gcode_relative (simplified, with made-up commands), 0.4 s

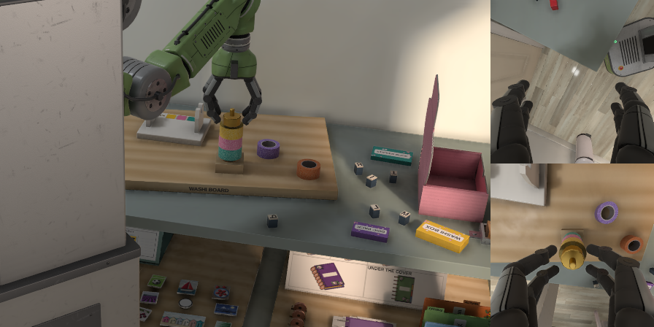R 206 -564 972, 0 0 -100, -57 -82 0, 44, tips 18 -30 146, 18 30 147, -18 30 147, -18 -30 146. L 527 -25 986, 5 -12 -99, -93 35 -9, 126, tips 18 74 147, 18 -74 147, -18 -74 147, -18 74 147. Base. Camera -1071 347 1707, 70 -53 -48, -57 -82 6

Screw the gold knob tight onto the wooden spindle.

T1 G91 G1 X0.8 Y-0.3 Z-0.3 A0.2 B-0.4 C46.6 S41.3
T1 M100 (middle) 0.0 -1.2 0.3
T1 M100 (ring) 0.0 1.4 -0.3
